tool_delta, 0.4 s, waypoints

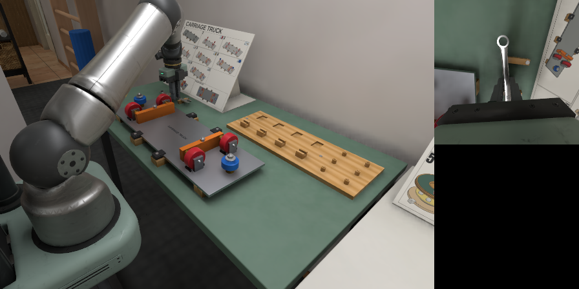R -166 428 1014, 0 100 0, 62 0 79, 13. Base. Camera 423, 1 55 84, 100 -1 0

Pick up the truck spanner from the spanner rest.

R500500490500500499494 B500499500
